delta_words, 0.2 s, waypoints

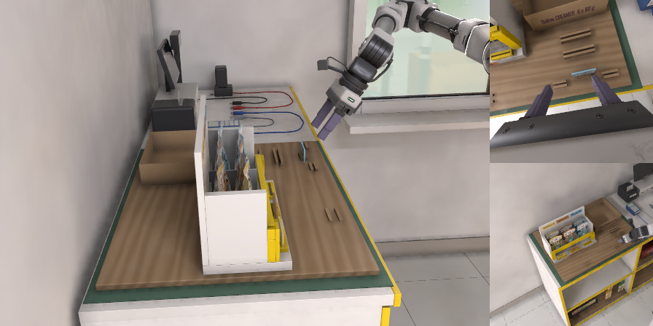R 172 424 1188, -56 83 -2, -5 -1 100, 75. Base. Camera 527, -1 40 92, 100 3 0

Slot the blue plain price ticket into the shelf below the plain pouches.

R down 15 away 28 tipaway 0
